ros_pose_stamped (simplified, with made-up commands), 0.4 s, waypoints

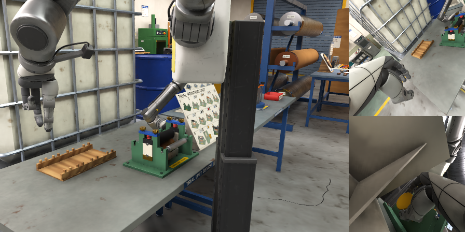R 87 -302 66, -38 80 -47, -42 30 86, 32, tips 13 17 134, 16 83 135, 7 48 68, -11 47 60. L 404 446 348, 0 0 -100, -57 82 0, 32, tips 15 -27 134, 25 -74 136, 7 -75 135, -11 -44 71. Base. Camera 110 1078 539, 1 -97 -26, -100 -1 2
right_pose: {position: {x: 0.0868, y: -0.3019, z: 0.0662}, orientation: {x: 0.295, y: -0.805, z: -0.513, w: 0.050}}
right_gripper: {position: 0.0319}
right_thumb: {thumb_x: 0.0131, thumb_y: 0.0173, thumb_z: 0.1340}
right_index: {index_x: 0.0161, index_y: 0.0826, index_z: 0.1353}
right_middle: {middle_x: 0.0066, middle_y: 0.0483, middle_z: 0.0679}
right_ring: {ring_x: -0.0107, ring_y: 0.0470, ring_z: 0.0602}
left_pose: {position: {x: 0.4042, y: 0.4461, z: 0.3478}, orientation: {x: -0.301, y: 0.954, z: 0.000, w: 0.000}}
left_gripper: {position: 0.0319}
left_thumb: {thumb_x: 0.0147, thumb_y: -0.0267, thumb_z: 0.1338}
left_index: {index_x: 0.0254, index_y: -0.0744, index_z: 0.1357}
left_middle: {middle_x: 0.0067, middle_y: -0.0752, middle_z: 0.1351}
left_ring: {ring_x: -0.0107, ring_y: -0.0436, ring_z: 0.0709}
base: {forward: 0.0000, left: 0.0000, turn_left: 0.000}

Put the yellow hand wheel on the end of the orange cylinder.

right_pose: {position: {x: 0.0829, y: -0.2989, z: 0.0628}, orientation: {x: 0.296, y: -0.805, z: -0.511, w: 0.052}}
right_gripper: {position: 0.0172}
right_thumb: {thumb_x: 0.0151, thumb_y: 0.0423, thumb_z: 0.1290}
right_index: {index_x: 0.0188, index_y: 0.0585, index_z: 0.1302}
right_middle: {middle_x: 0.0066, middle_y: 0.0478, middle_z: 0.0683}
right_ring: {ring_x: -0.0106, ring_y: 0.0463, ring_z: 0.0605}
left_pose: {position: {x: 0.4043, y: 0.4460, z: 0.3477}, orientation: {x: -0.301, y: 0.954, z: 0.000, w: 0.000}}
left_gripper: {position: 0.0321}
left_thumb: {thumb_x: 0.0147, thumb_y: -0.0268, thumb_z: 0.1342}
left_index: {index_x: 0.0254, index_y: -0.0747, index_z: 0.1354}
left_middle: {middle_x: 0.0066, middle_y: -0.0751, middle_z: 0.1356}
left_ring: {ring_x: -0.0105, ring_y: -0.0434, ring_z: 0.0709}
base: {forward: 0.0000, left: -0.0001, turn_left: 0.000}
